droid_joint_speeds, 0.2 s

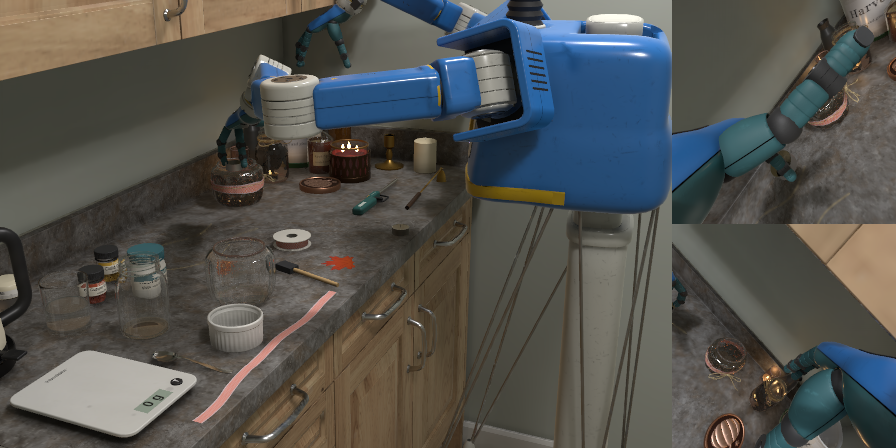R joints 54 79 -24 117 -106 89 -133, 544 -281 325, 0 0 -100, 100 0 0, 96, tips 15 -12 123, 21 106 124, 4 106 125. L joints 76 47 -69 99 59 -63 48, 622 27 160, 0 0 -100, -91 42 0, 47, tips 123 -14 25, 17 -51 126, 4 -100 127. Torso joints 698. Camera -112 1639 652, 29 -89 -34, -95 -31 -2

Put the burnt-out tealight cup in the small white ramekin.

[-0.01, 0.00, 0.00, 0.00, 0.00, -0.01, 0.00, 0.00, 0.000, 0.000, 0.000, 0.000, 0.000, 0.000, 0.000, 0.000, 0.000, -0.26, 0.66, 0.10, 0.62, -0.01, 0.02, 0.10, 0.51, 0.000, 0.000, 0.000, 0.000, 0.000, 0.000, 0.000, 0.000, 0.000, 0.003]
